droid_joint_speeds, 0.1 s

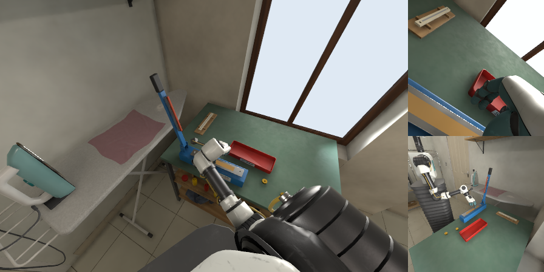R joints 3 8 99 -25 -82 61, 427 -366 130, 3 -1 -100, 50 -87 3, 59, tips 15 10 124, 24 83 125, 7 84 125, -10 40 66, -22 39 60. Torso joints 449. Base. Head -33 46. Camera 60 -46 792, 58 -37 -72, -54 -84 0

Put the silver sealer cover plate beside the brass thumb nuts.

[-0.03, -0.01, -0.06, -0.02, 0.08, 0.04, 0.38, 0.000, 0.000, 0.000, 0.000, 0.000, 0.000, 0.000, 0.000, 0.000, 0.000, 0.000, 0.000, 0.000, 0.000, 0.000, 0.000, 0.000, 0.000, 0.00, 0.00, 0.00]
